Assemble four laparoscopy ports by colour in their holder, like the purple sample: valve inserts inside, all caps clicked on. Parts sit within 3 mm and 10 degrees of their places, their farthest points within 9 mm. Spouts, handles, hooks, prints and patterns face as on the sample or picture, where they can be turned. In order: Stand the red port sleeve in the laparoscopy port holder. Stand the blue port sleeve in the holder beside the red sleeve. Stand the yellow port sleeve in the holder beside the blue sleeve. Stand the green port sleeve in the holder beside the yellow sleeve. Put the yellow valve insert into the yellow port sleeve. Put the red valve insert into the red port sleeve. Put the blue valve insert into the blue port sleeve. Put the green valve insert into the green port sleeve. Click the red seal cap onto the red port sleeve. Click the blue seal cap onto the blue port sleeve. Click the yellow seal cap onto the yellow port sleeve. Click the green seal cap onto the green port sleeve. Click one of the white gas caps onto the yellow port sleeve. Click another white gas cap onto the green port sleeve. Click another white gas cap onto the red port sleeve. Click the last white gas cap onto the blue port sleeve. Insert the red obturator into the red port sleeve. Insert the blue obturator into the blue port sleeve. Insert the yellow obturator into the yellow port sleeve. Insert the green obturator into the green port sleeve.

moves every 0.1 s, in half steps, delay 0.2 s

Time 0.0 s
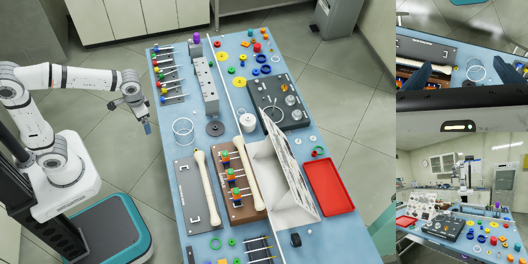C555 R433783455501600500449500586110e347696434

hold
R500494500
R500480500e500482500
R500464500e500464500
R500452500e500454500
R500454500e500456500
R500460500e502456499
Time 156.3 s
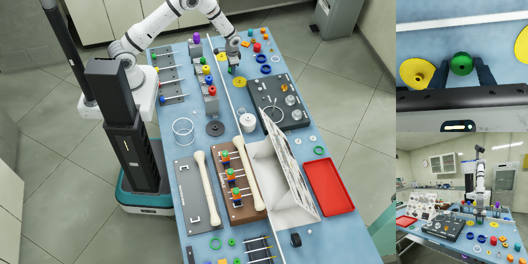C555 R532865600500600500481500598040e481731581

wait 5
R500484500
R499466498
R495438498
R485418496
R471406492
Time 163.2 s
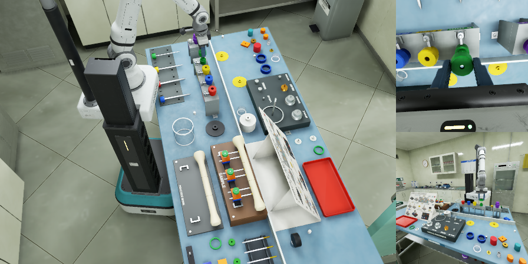C555 R493820589502600500480500598039e436691566

hold
R499520498
R499538498
R500542500
R500532500
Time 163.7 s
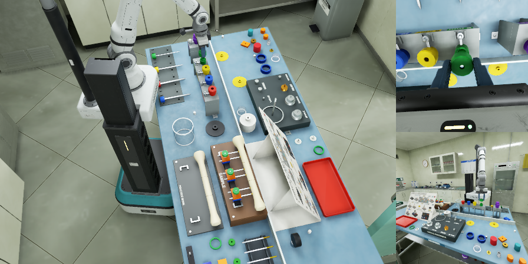C555 R493822589502600500480500598039e437691566

R497520499
R500510500
R500506500
R500504500
R500504500
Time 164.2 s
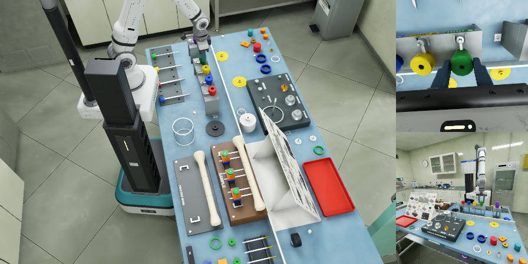C555 R493828589502600500480500598039e443694569

R500504500
R500506500
R500506500
hold
hold
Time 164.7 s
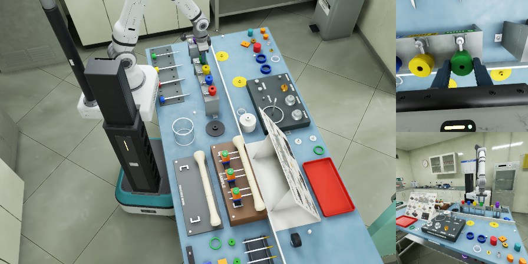C555 R493830589502600500480500598039e443694569

hold
R500506500
R500512500
R500514500
R500514500
R500516500
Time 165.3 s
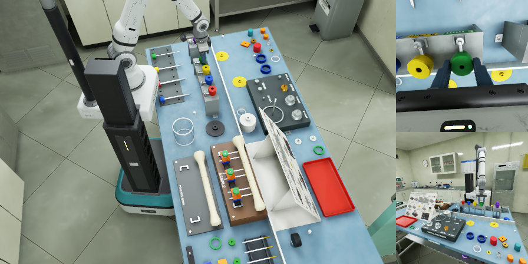C555 R493831589502600500480500598039e445695569

R500514500
R500506500
R500498500
R500492500
R500486500
R500488500
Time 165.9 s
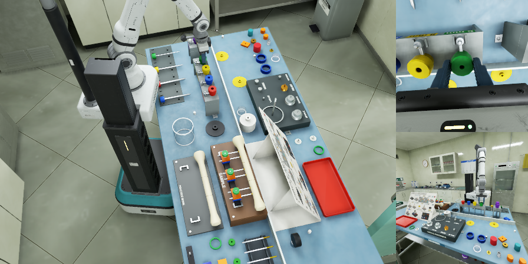C555 R493831589502600500480500598039e444695569

R500494500
hold
hold
R500504500
R500510500
R500510500
